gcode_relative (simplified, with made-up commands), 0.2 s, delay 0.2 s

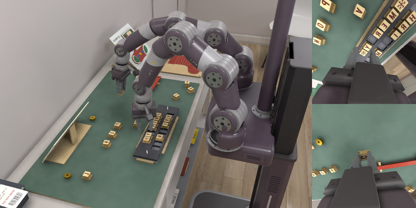R 599 -132 88, 11 3 -99, -13 -99 -5, 23. L 397 101 85, 2 -5 -100, -92 -39 0, 39. Base. Camera 21 1082 991, 25 -76 -60, -95 -30 -2

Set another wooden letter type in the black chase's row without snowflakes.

T1 G91 G1 X-55.7 Y13.0 Z-0.3 A-1.0 B0.9 C19.4 S19.0
T2 G91 G1 X19.0 Y9.0 Z-0.6 A0.2 B0.5 C20.9 S38.6
